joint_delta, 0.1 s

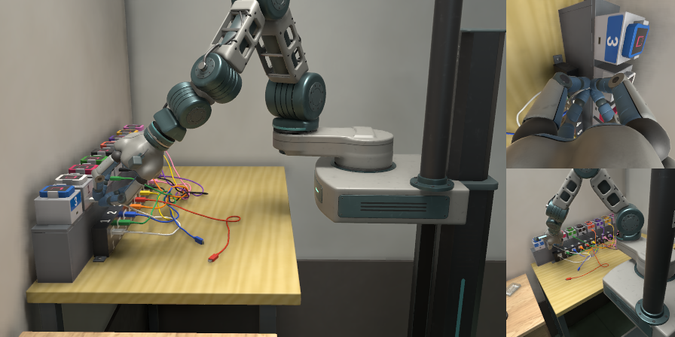R joints 5 -61 25 121 35 4 88, 623 238 132, 70 1 -71, 52 -69 50, 4, tips 0 -13 157, 10 0 155, 0 10 155, -14 0 157. Torso joints 593. Base. Camera 268 1257 479, 4 -96 -27, -100 -4 0

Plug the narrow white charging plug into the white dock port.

R502506507491500493496496t500506497i494500497m500495497r512500494 B500500500
